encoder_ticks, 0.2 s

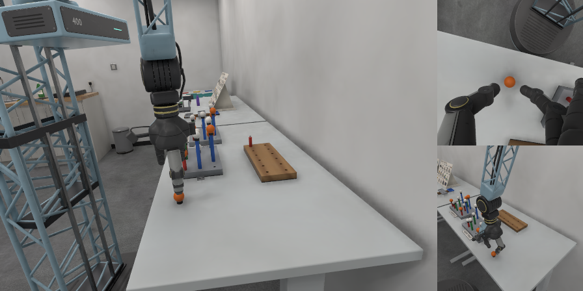R joints 37 67 14 131 -143 21 -1, 413 -141 70, -1 1 -100, -41 91 1, 40, tips 0 -33 176, 30 124 157, 0 31 178, -30 124 157. Torso joints 844. Camera 635 -721 364, -16 93 -32, 99 14 -8
2472,2814,2207,3537,425,2288,2034,40,0,-33,176,30,124,157,0,31,178,-30,124,157,844

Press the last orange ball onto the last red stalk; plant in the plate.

2473,2815,2208,3538,424,2291,2036,41,0,-33,176,30,125,158,0,31,177,-30,125,158,844
